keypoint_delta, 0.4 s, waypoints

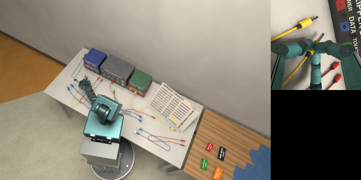R -383 1616 955, 5 56 83, 88 -41 23, 5, tips 0 -14 152, 4 2 147, -13 7 152. Base. Camera 2449, 7 88 47, 100 -8 0

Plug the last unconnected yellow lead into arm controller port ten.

R500485496503499502495502500t500503499i504502502m503498499
